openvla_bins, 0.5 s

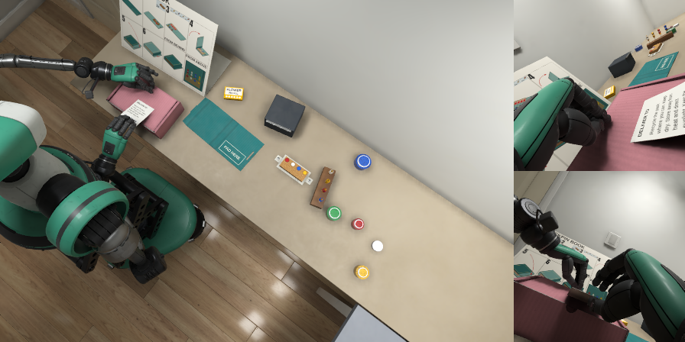R -465 -173 1110, 27 -71 65, 29 -59 -75, 17, tips 15 31 124, 21 63 125, 4 62 125, -13 63 121, -27 65 109. L -396 -304 1172, 56 28 78, -83 16 54, 0, tips 14 -49 118, 23 -46 124, 3 -49 125, -13 -47 121, -28 -86 109. Base. Camera 1162, 0 -23 -97

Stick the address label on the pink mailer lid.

128 133 126 128 128 128 44 128 128 129 128 128 128 128 128 128 128 128 128 128 128 128 113 147 119 146 142 125 0 127 128 127 130 124 129 128 127 128 128 125 128 128 128 128 128 128 128
